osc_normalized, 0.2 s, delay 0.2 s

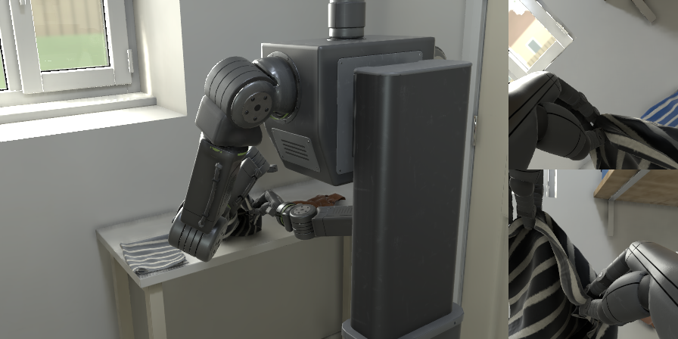R 501 -71 886, 78 40 -48, 62 -51 59, 0, tips 11 35 105, 17 41 105, 2 39 106, -10 38 102, -23 40 92. L 543 -12 972, 56 -3 -83, -83 5 -56, 0, tips 13 -37 103, 17 -49 105, 3 -48 105, -11 -42 102, -23 -44 92. Base. Camera -694 675 1420, 81 -51 -29, -54 -84 -3

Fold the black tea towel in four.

[0.007, -0.012, 0.058, -0.169, -0.023, 0.086, 1.00, 0.000, 0.000, 0.000, 0.000, 0.000, 0.000, 0.000, 0.000, 0.000, 0.000, 0.000, 0.000, 0.000, 0.000, 0.000, 0.003, 0.033, -0.016, 0.000, 0.009, -0.082, 0.99, 0.000, 0.000, 0.000, 0.000, 0.000, 0.000, 0.000, 0.000, 0.000, 0.000, 0.000, 0.000, 0.000, 0.000, 0.000, 0.000, 0.000, 0.000]
